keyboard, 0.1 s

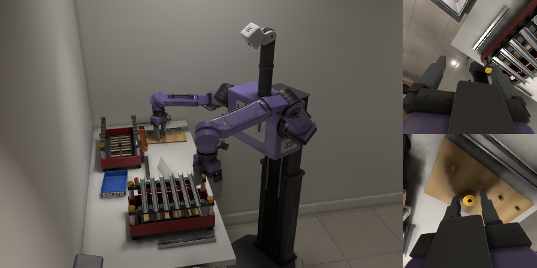R -239 1062 2039, 1 100 0, 62 0 78, 42. L 12 813 1160, 0 100 0, -59 0 81, 94. Base. Camera 1975, 0 46 89, 100 1 0

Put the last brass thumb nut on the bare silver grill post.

-
